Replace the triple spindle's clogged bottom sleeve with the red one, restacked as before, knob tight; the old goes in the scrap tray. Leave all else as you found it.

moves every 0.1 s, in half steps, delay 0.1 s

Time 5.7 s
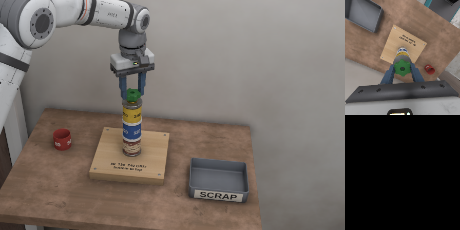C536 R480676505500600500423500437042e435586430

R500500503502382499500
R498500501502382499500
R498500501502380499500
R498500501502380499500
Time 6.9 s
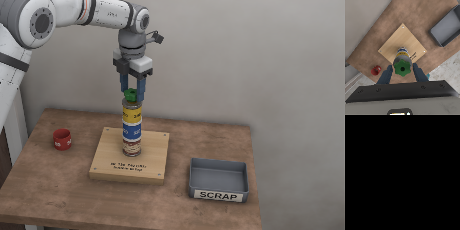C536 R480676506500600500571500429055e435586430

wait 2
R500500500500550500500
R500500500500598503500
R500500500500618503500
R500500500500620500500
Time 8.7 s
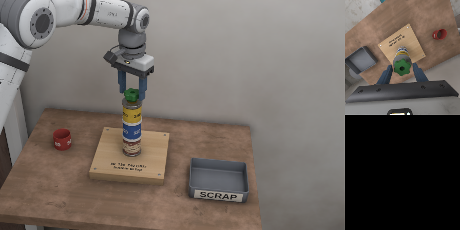C536 R480676506500600500429500570055e435586430

R502500499500618500500
R500500500500620500500
R500498500500620500500
R500498500500618500500
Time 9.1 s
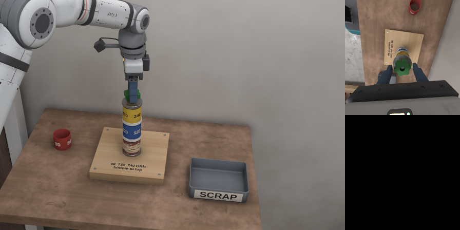C536 R480676506500600500510500599055e435586430

R500500500501618502500
R499500498501618502500
R499500498500608500500
R500500500500590500478
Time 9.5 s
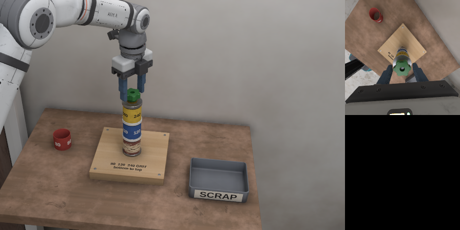C536 R480676505500600500583500556055e435586430

R500500500500554500500
R502500499500520500500
hold
hold
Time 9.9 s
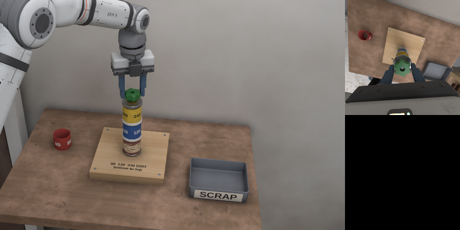C536 R480676505500600500597500526043e435586430

hold
R500498500500492500500
R500498500500450500500
R500498500500406500500
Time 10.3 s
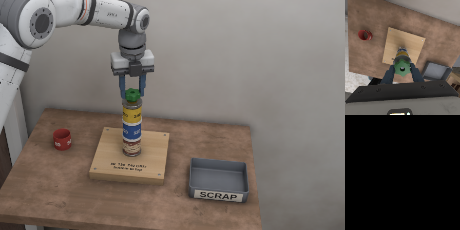C536 R480676505500600500595500532042e435586430

R500498500500386500500
R500498500500382500500
R500498500500380500500
R500498500502380499500
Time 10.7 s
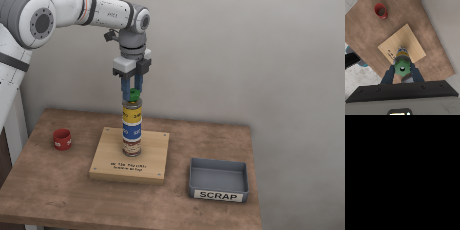C536 R480676505500600500539500592042e435586430

R500498500502380499500
R500498500502380499500
R500498500502380499500
R501498502502380499500
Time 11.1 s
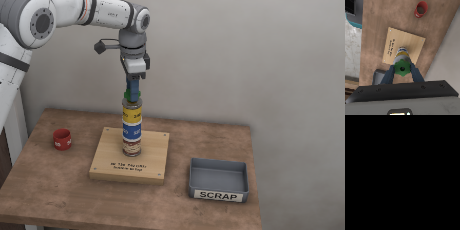C536 R480676505500600500453500588042e435586430

R501498502502380499500
R501498502502382499500
R501498502502382499500
R501498502502380499500
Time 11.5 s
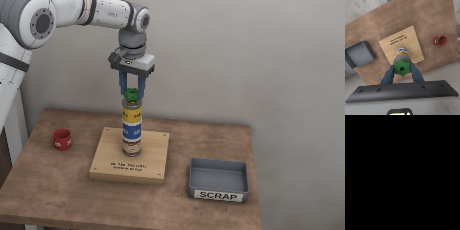C536 R480676505500600499402500519042e435586430

R501498502502380499500
R500498500503380500500
R500498500503380500500
R500498500503380500500
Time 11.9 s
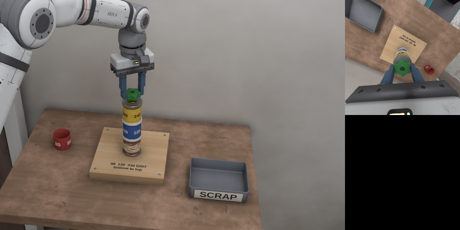C536 R480676505500600499424500435042e435586430

R500498500503382500500
R500498500501382502500
R500498500501380502500
R500500500501382502500
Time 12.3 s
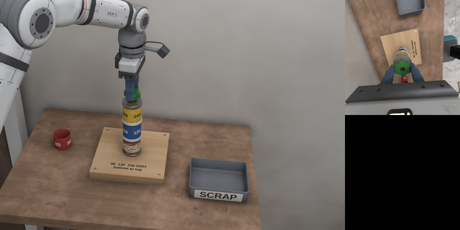C536 R480676505500600500502500400042e435586430

R500500500500392500500
R500500500500408500513
R500500500500446500500
R500500500500482500500
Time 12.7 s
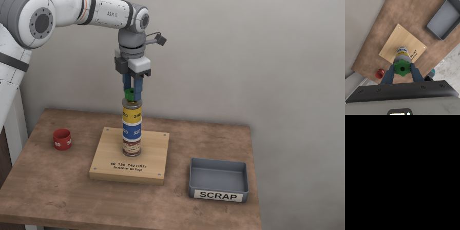C536 R480675505500600500568500427042e435586430

hold
hold
R500498500500500500500
hold
R500500500
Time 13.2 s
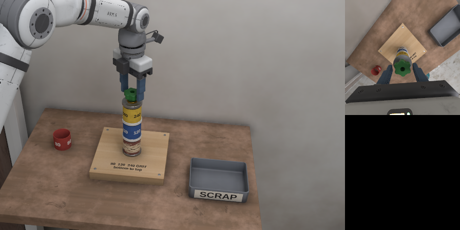C536 R480675506500600500571500429055e435586430

hold
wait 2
R500500500501550502500
R500500500501598502500
R500498500500616500500
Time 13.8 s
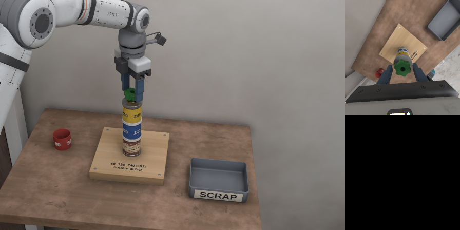C536 R480676506500600501542501409055e435586430

R500498500500618500500
R500500500500620500500
R500500497498620501500
R499500498498620501500
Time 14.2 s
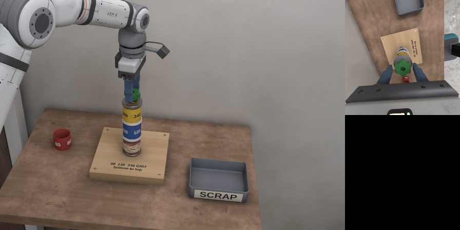C536 R480675505500600500456500410055e435586430

R500500500500620500500
R500500500500620500500
R500498500500618500500
R500498500500618500500
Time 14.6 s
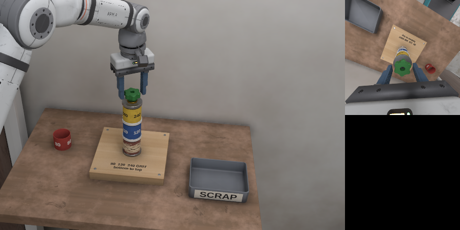C536 R480675506500600500402500478055e435586430

R500500500501620502500
R500500500501620502500
R500500500500618500500
R500500500500618500500
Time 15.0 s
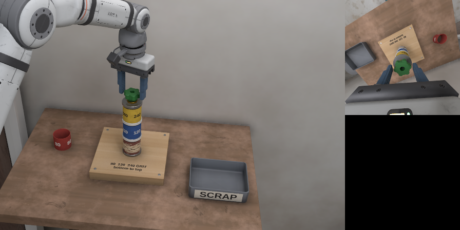C536 R480675506500600500421500562055e435586430

R500500500500620500500
R500498500500620500500
R499500498501620502500
R499500498501620502500
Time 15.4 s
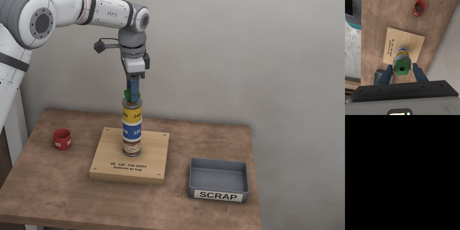C536 R480676506500600500499500600055e435586430

R502500499500618500500
R500498500500618500500
R500500500501618502500
R500500500501610502500
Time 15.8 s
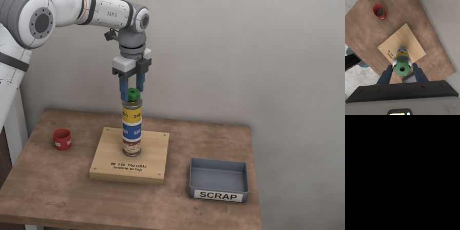C536 R480675506500600501577500564055e435586430

R500500500500594500478
R500498500500556500500
hold
R500500500500502500500
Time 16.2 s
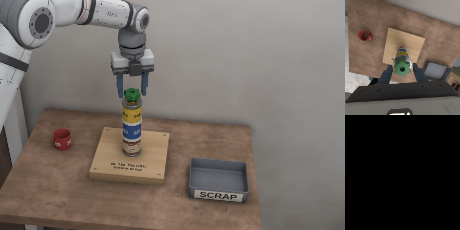C536 R480675506500600501597500525046e435586430

hold
hold
R500500500500492500500
R500500500500450500500
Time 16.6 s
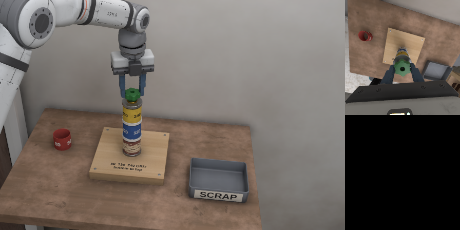C536 R480675505500600501596500527042e435586430

R500500500499406498500
R500500500499386498500
R500500500499382498500
R500500500499380498500
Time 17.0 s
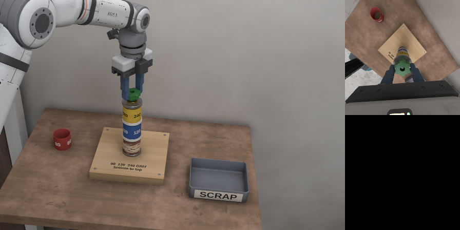C536 R480675505500600500550500587042e435586430

R500500500500380497500
R500500500502380499500
R501500502502380499500
R501500502502380499500
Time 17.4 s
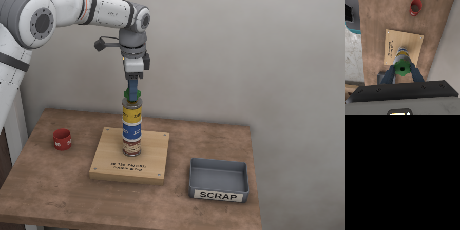C536 R480675505499600500454500589042e435586430

R501500502502380499500
R501500502502382499500
R501500502502382499500
R501500502502380499500
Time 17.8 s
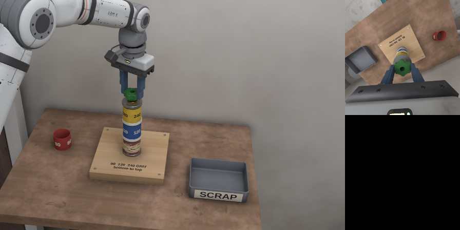C536 R480675505500600499405500531042e435586430

R501500502502380499500
R501500502502380499500
R501500502503380500500
R501500502503380500500
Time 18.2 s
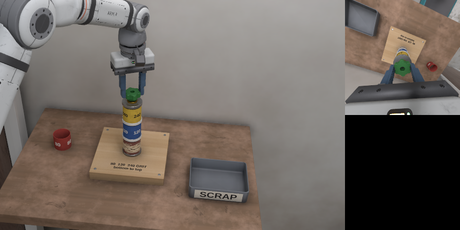C536 R480675505500600499416500445042e435586430

R500500500503382500500
R500500500503382500500
R500500500501380502500
R500500500501380502500
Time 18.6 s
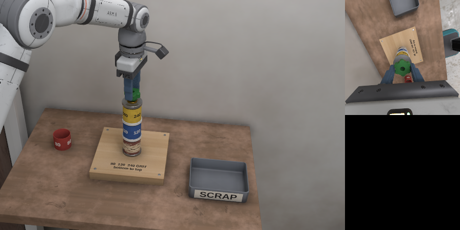C536 R480675505500600500490500401042e435586430

R500500500501382502500
R500500500501390502500
R500500500500406500513
R500500500500444500500
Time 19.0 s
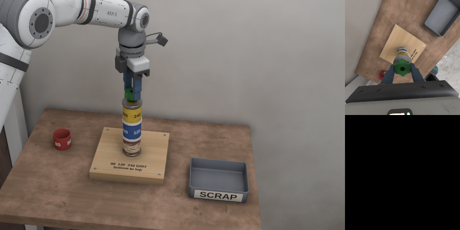C536 R480675505501600500564500423042e434586430

R500500500501480502500
hold
R500500500
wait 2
R500500500500550500500
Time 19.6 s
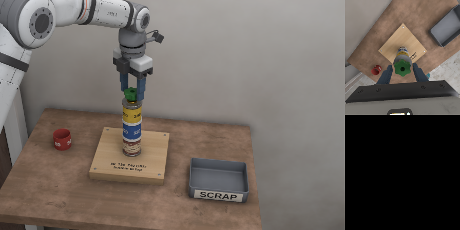C536 R480675506500600500571500429055e435586430

R500500500500600500500
R500500500500618500500
R500500500500618500500
R499500498500618500500
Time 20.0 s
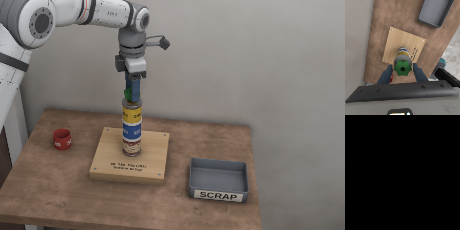C536 R480675506500600501510500400055e435586430

R499500498501620502500
R500498500501620502500
R502498499498620501500
R500500500498618501500
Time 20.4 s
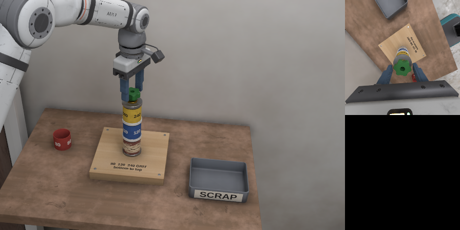C536 R480675506500600501429501430055e435586430

R500500500500618500500
R500500500500620500500
R500500500501620502500
R500500500501618502500
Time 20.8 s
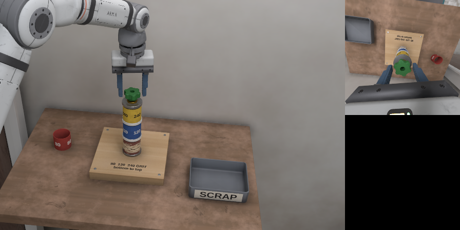C536 R480675506500600500401500511055e435586430

R500498500500618500500
R500498500500620500500
R500500500500620500500
R499500498501620502500
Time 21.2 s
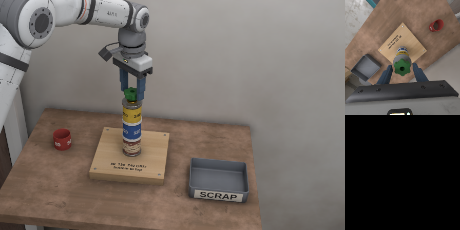C536 R480675506501600500446500584055e435586430

R499500498501620502500
R500500500501618502500
R500500500500618500500
R500500500498620501500
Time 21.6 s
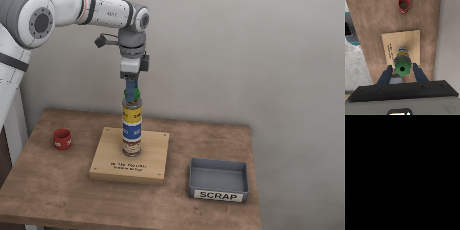C536 R480675506500600501531499595055e435586430

R500498500501618502500
R502500499500610500500
R502500499500596500478
R500500500500558500500
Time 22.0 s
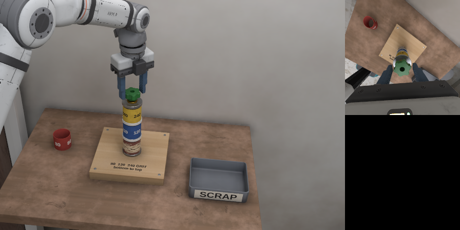C536 R480675505500600500592500540055e435586430

R500500500500522500500
hold
hold
hold
